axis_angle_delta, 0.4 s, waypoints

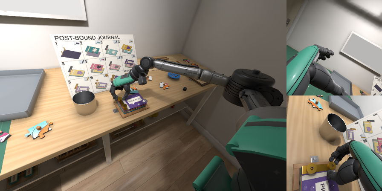R 555 -251 55, 0 3 -100, 60 80 3, 20, tips 15 29 124, 24 64 126, 6 64 125, -10 40 66, -21 40 59. L 364 393 286, 69 -71 -14, -69 -60 -41, 96, tips 15 12 123, 21 -106 124, 4 -106 125, -13 -107 122, -28 -104 102. Base. Head -37 29. Camera 181 -54 440, 56 -52 -64, -58 -80 15

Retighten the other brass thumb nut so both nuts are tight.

right position: 0.0 0.0 0.0; rotation: -0.01 0.01 -1.00 0.6; gripper: 0.0; thumb: 0.2 2.3 -0.7; index: -0.2 -1.4 -0.4; middle: 0.0 -1.2 -0.4; ring: 0.0 0.0 -0.3; little: 0.0 0.0 -0.3
left position: 0.0 0.0 0.0; rotation: -0.07 -0.82 -0.57 0.1
base: 0.0 0.0 0.0
